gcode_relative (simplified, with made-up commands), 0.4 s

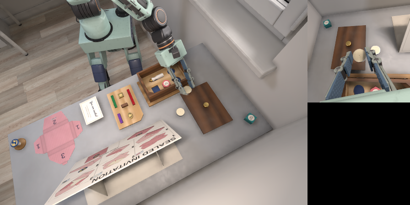R 421 385 121, 57 35 -74, 54 -84 2, 36. Base. Camera 745 278 748, -39 -5 -92, 10 99 -9

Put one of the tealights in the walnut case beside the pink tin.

G91 G1 X-62.5 Y-16.0 Z12.5 A-0.2 B-1.1 C16.6 S31.9
